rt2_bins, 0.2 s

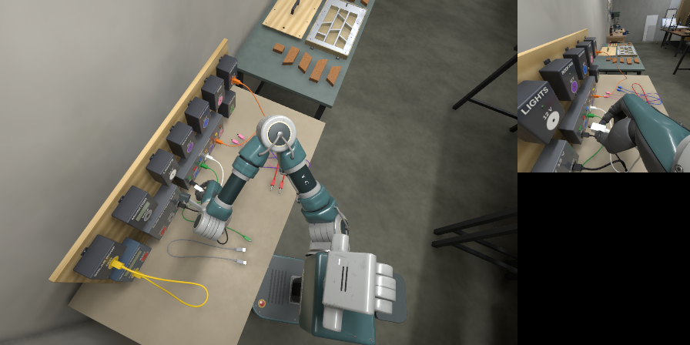R 497 -255 319, 57 -25 -78, -41 -91 -1, 1, tips 16 35 124, 16 57 125, 7 45 62, -10 43 56, -22 42 51. Base. Camera 318 34 1211, -2 -40 -91, -98 -16 9

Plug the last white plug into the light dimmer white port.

0 153 116 129 127 128 150 255 128 128 128 128 128 128 128 128 128 128 128 128 128 128 128 128 128 128
